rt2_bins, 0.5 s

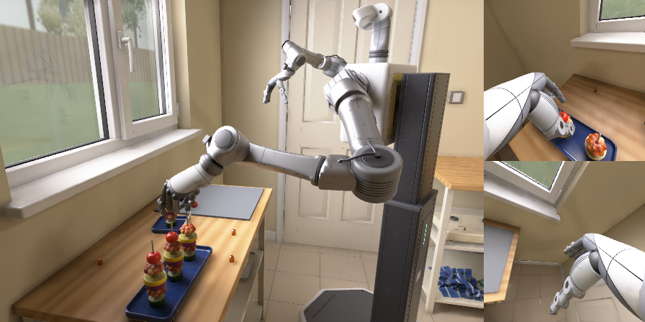R 559 -58 430, 0 0 -100, 100 0 0, 104, tips 9 -10 133, 25 112 135, 7 113 135, -11 113 131. L 258 757 202, 42 -6 -91, -14 -99 0, 32, tips 13 -17 134, 16 -84 135, 7 -46 75, -11 -44 67. Base. Camera -397 1192 536, 67 -70 -26, -73 -69 -1

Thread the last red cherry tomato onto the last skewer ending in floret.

0 128 128 128 128 128 128 0 128 128 128 128 128 128 128 128 128 128 128 128 182 51 121 128 128 104 174 128 128 128 128 128 128 128 127 130 128 128 130 128 128 128
